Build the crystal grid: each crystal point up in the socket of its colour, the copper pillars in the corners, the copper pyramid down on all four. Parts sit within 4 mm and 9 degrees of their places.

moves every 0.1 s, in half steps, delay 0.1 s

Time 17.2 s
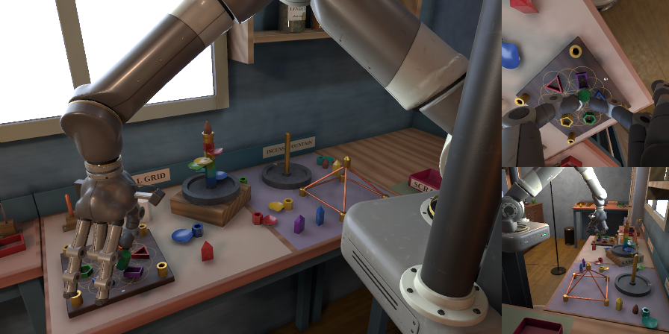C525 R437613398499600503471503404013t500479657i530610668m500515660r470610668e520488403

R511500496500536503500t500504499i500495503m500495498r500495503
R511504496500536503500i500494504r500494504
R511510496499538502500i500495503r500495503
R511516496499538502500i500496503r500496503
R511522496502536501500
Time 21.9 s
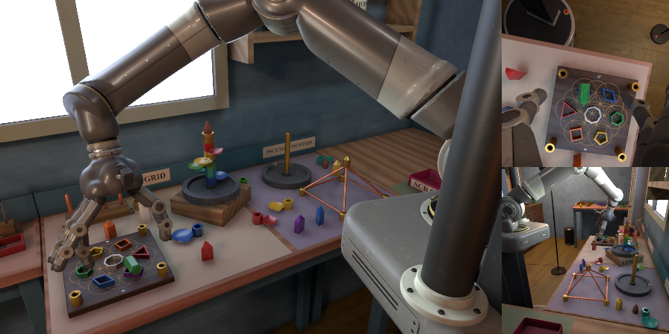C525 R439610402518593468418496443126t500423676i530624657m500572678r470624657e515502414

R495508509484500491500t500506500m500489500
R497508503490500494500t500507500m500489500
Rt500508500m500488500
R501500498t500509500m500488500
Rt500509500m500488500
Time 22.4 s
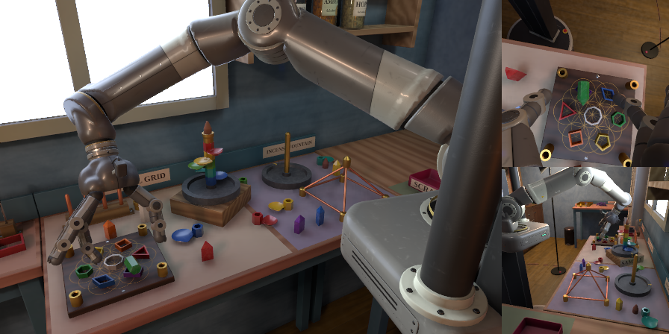C525 R437611403524586456417495444104t500431676i530624657m500558678r470624657e511512418

Rt500509500m500488500
Rt500509500m500488500
Rt500509500m500488500
Rt500509500m500489500
Rt500510500m500495500
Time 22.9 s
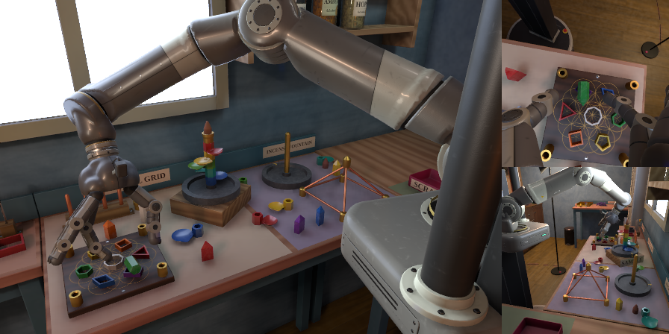C525 R438611403524587456417495444071t500444676i530624657m500538678r470624657e511512418

Rt500511500m500496500
Rt500512500m500498500
Rt500512500
Rt500512499
Rt500503499i500498502m500495499r500499501
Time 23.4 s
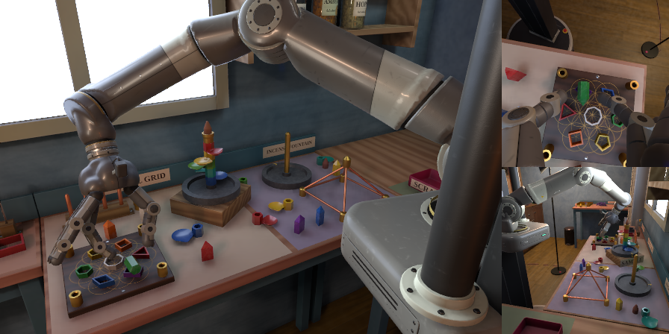C525 R438611403524587456417495444049t500458677i530624657m500531678r470624657e511512418

Rt500503500i500501500m500499500r500501500
R503506500t500502499i500500501m500497499
R504512498500502500500t500506499i500495504m500495499r500495504
R505522497t500503500i500499500m500502500r500499500
R504530498i500502498r500501499
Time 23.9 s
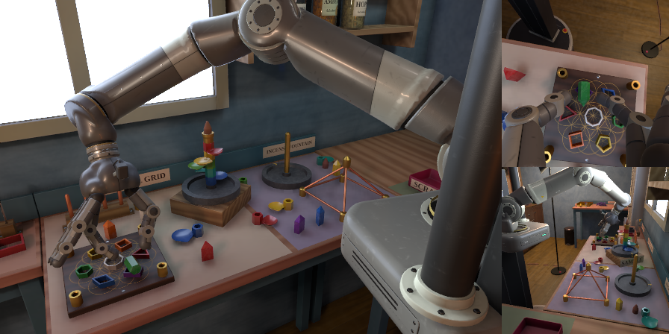C525 R438612403524587456417495445041t500464676i530624657m500528678r470625657e511512418

R501532498
R500528500
R500518500
hold
hold
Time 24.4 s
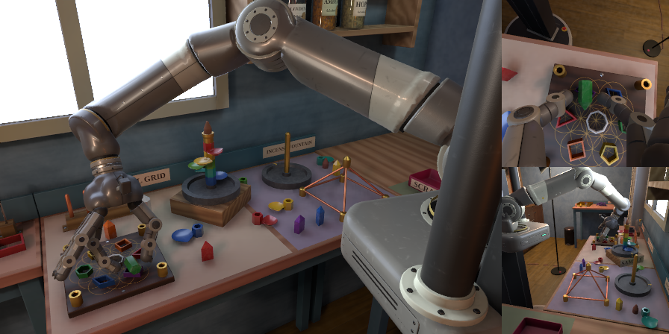C525 R438620403524586456417495445040t500467676i530625656m500530678r470625656e509516419

hold
hold
R502500501t500505500m500496500
R502502501
R500502500t500505500m500496500
Rt500505500m500496500
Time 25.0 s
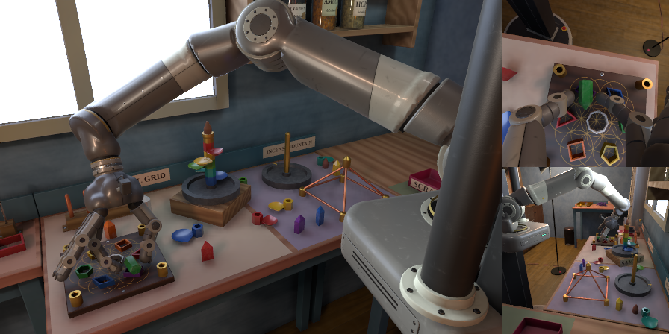C525 R438620403524586456417495445034t500470676i530625656m500527678r470625656e510516419

Rt500505500m500496500
Rt500505500m500496500
Rt500505500m500496500
Rt500505500m500496500
Rt500505500m500496500
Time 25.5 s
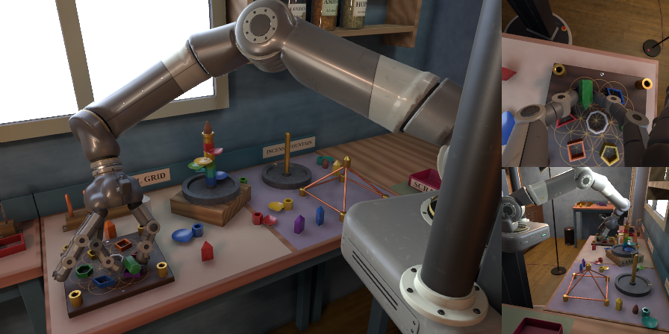C525 R438620403524587456417495445022t500477676i530625656m500522678r470625656e509516419

Rt500501499i500499501m500498499r500499501
Rt500503498i500496504m500493497r500496504
Rt500506497i500493506m500489496r500493506
Ri500493506m500489496r500493506
Rt500507498i500492506r500492506
R500494500i500492506r500492506
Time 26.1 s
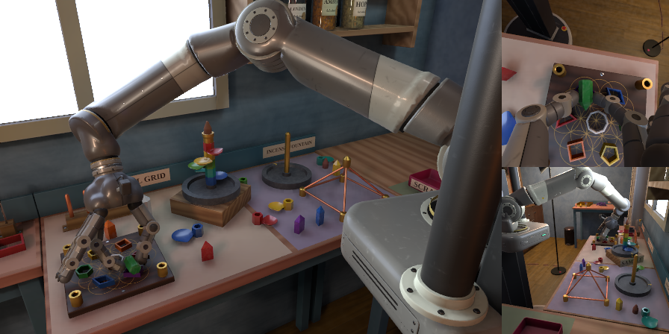C525 R438620403524587456417495445019t500478675i530619662m500520677r470619661e509516419

R500486500i500492506r500492506
R500474500i500492505r500492505
R501468498501500498500i500492505r500492505
R501470498507502504500i500492505r500492505
R500476497515504510500i500492505r500492505
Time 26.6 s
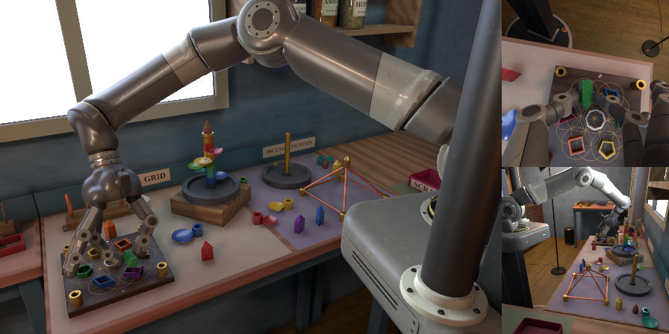C525 R438615403524587456417495445019t500478675i530608670m500521677r470608670e510513419

R495478496521506515500i500492504r500492504
R490480494527508518500
R484486494530508517500
R483492496531508519500i500496501r500496501
R483496496531508519500
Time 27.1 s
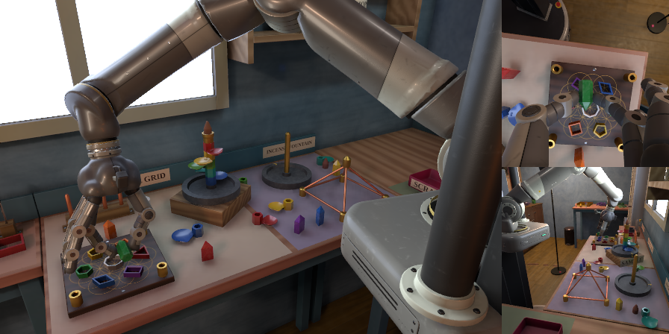C525 R436610402510596475414495449019t500478675i530598675m500521677r470598675e516498412

R482496493530508517500
R485498493530508517500
R485498493531508519500
R484496494533508517500
R482496493532508514500
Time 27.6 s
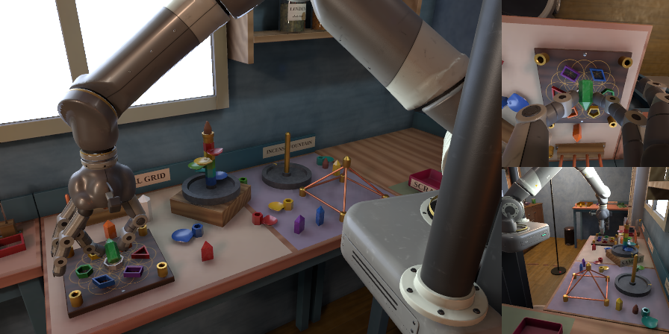C525 R431610401492600503411494455019t500478675i530594676m500521677r470594676e519487398

R482498493532508514500
R485500493532508514500
R485500493532508514500
R482500493534508513500
R481500494535510511500
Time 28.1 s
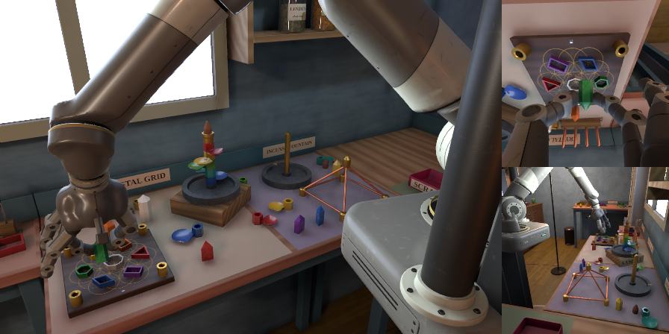C525 R426609400480592533408495461019t500478675i530594676m500521677r470594676e516483378

R481500494537510513500
R481502494537508513500
R481502494535508511500
R480502496536508510500
R478506495536508510500
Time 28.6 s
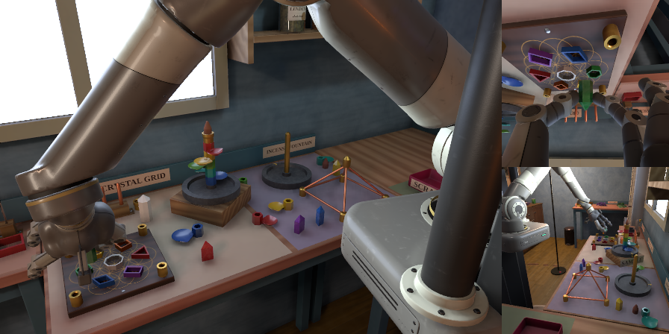C525 R421609399475577558406496466019t500478675i530594676m500521677r470594676e510490356

R481512494535508508500
R487518497532508509500
R494518498523506507500
R498514499517504504500
hold
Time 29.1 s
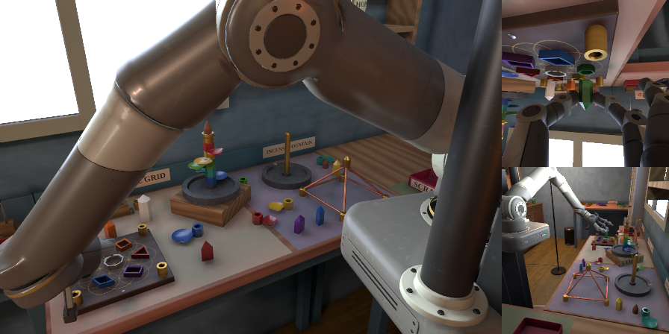C525 R416612398476554581404497473019t500478675i530594676m500521677r470594676e504506340

hold
hold
hold
R502510501496498499500
R503518503493496499500
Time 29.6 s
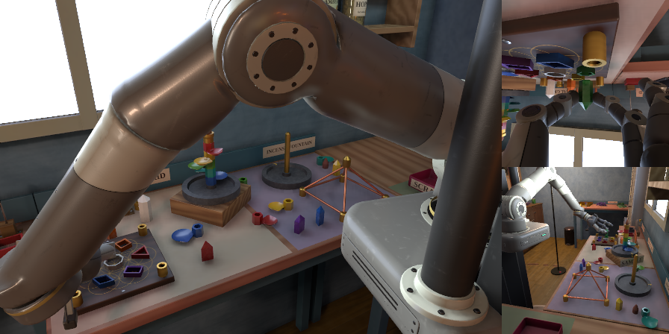C525 R416613399476550583404497473019t500478675i530594676m500521677r470594676e503509338

R503520503493496499500
R500518500
R500516500
R502512501
R503506500
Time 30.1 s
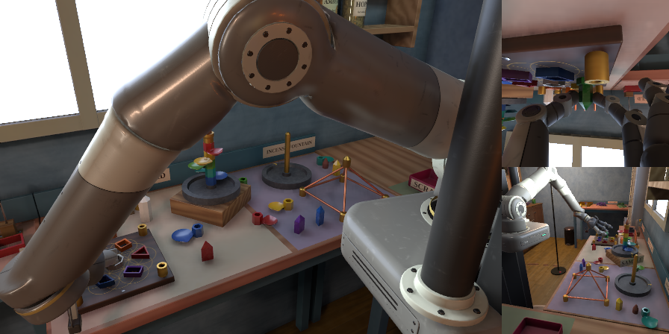C525 R416618399474554580404497471019t500478675i530594676m500521677r470594676e502509340

hold
hold
R500502500t500505499m500492498
Rt500502499m500497499
Rt500499500m500501500
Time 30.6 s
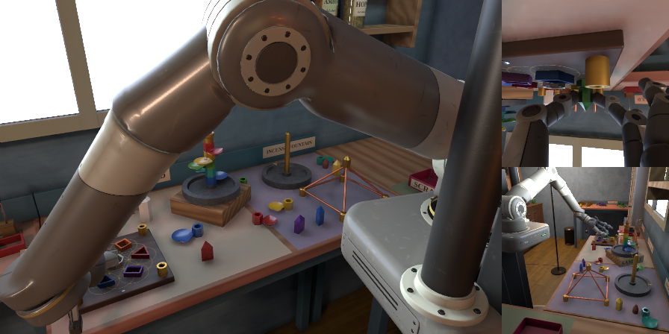C525 R416619399474553580404497471019t500478676i530594676m500521677r470594676e502510340

Rt500498500m500502500
Rt500497500m500503500
Rt500496500m500504500
R500498500t500492500i500514493m500507500r500514493
Ri500520489r500517491
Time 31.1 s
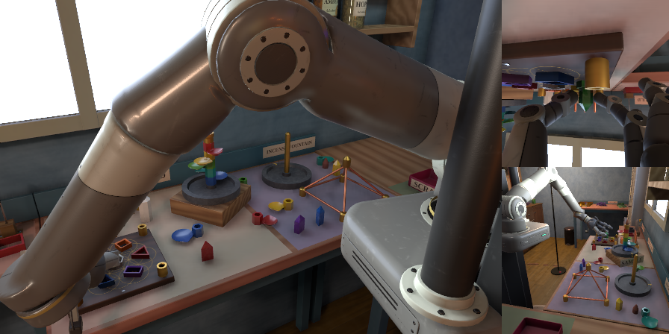C525 R416619399474554580404497471027t500475676i530594676m500525678r470595676e502510340

Rt500494500r500521488
R502496501i500518488r500515490
R502482501r500512491
R506466502i500509493r500509493
R525458508493496499500
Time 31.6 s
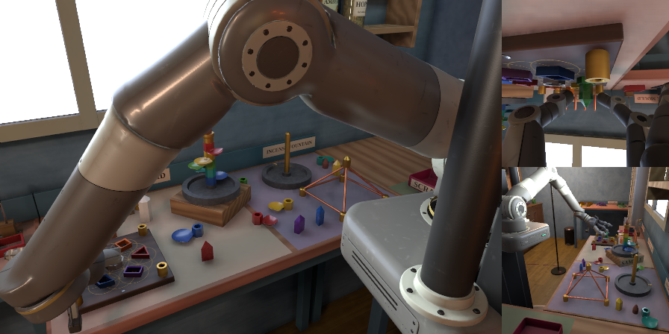C525 R416616399474554580404497471039t500468676i530622660m500530678r470620661e502509340

R545456518487492497500i500502498
R569458527483490496500r500501499
R588464533480488493500
R596470535478484492500i500503497
R601476539474484491500
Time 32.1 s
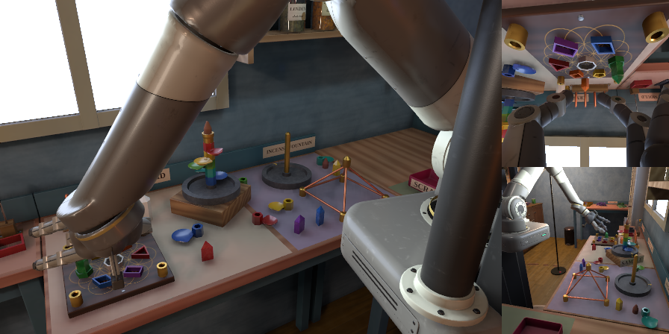C525 R433606405469565569407496462039t500468676i530622659m500530678r470623658e515487348

R601482539472484490500r500502498
R598486539473484488500
R594490538475482486500
R590492537475484486500
R576494531476486488500
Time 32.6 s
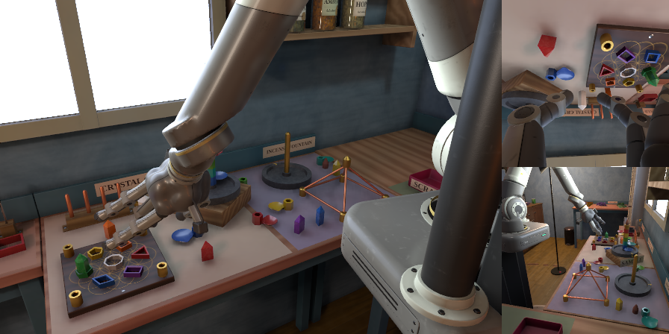C525 R457602413466581548414494450039t500468676i530622659m500530678r470623659e538467365

R557496525482488490500r500503497
R547500522485490490500e539486538
R548500520485492490500e536490535
R548500520485492490500e537490537
R548498520487490491500e536492535
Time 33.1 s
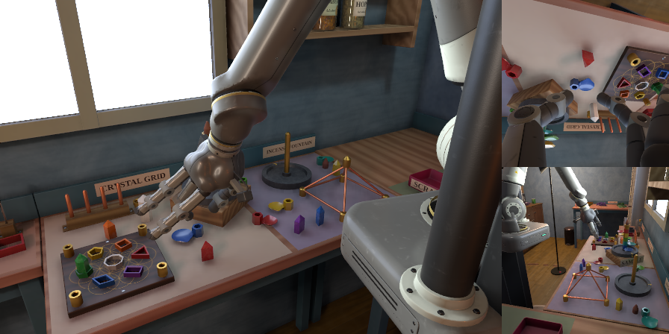C525 R475601419470591530419492441039t500468676i530622659m500530678r470622659e552461377

R548500520488490490500e531494532
R548500520486490488500e528496526
R553502521486488488500e526498525
R557502522485488487500e525498524
R563502525485488487500
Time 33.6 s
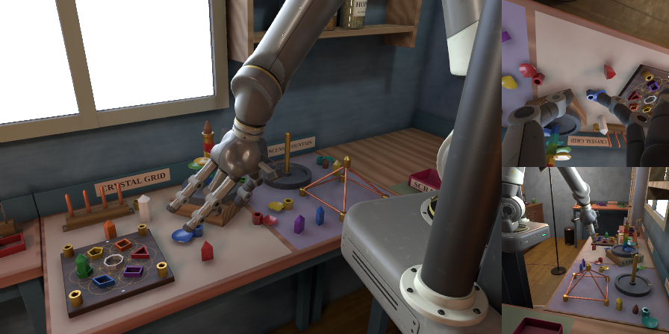C525 R489601424476596516425492435039t500468676i530622659m500530678r470622659e561459385

R573504531482486484500
R588510535479484482500
R594514538480484480500
R594520538483484480500
R589526534484484481500
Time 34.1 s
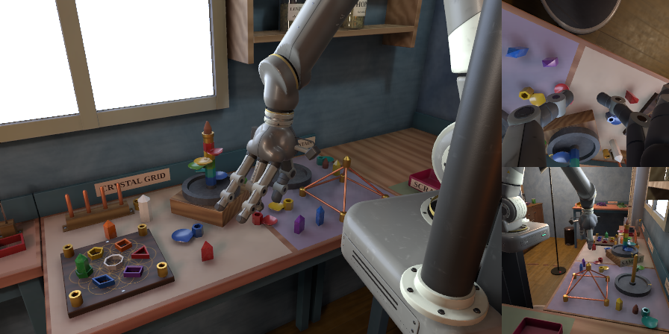C525 R513604433491599495434490426039t500468676i530622659m500530678r470622659e567459393

R581532532486486483500
R559534524490490487500
R534534513495494490500
R516522506
hold
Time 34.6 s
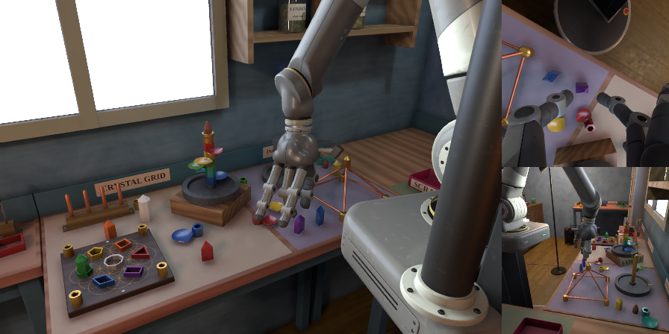C525 R529612438503599484440489421039t500468676i530622659m500530678r470622659e566464405

R502498501501500498500
R500498500
R500502500
R501516498
R503530500
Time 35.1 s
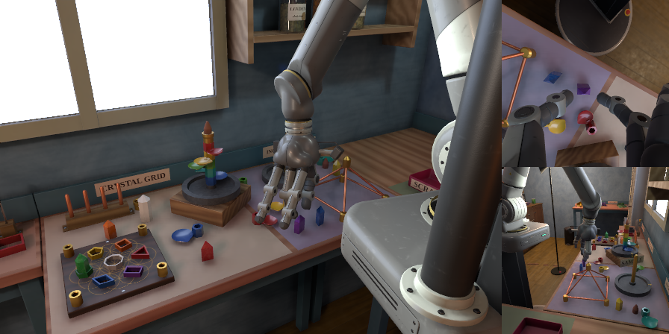C525 R530613439504599485440490421039t500468676i530622659m500530678r470622659e565464405

R502538501
R500538500
R501524498500502500500
R500508500
R500500500500500500500
